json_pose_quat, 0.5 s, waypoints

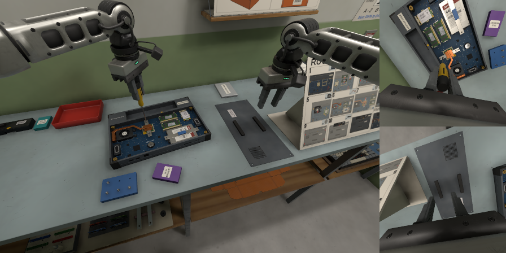R 533 -276 977, 0 0 -100, -17 98 0, 40. L 555 153 1009, 0 0 -100, -93 36 0, 21. Base. Camera 120 -2 1307, 69 -2 -72, -3 -100 0
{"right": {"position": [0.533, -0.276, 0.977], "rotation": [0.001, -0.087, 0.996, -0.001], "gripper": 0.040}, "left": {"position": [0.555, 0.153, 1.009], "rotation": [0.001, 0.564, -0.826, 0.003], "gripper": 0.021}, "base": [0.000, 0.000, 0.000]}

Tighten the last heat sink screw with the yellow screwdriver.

{"left": {"position": [0.555, 0.152, 1.007], "rotation": [0.008, 0.047, -0.999, 0.004], "gripper": 0.000}}
